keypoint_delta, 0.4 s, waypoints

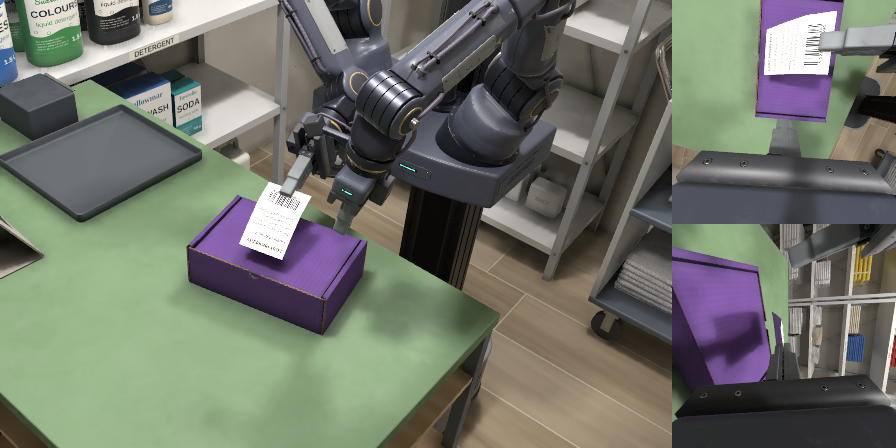R -17 713 959, -40 37 -84, -16 -93 -33, 0. L 67 699 866, -19 98 9, 42 0 91, 0. Base. Camera 881, 5 63 78, 100 -8 0

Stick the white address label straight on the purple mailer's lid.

R500511502499496499500504502 L480506513510501500507501492 B500500500
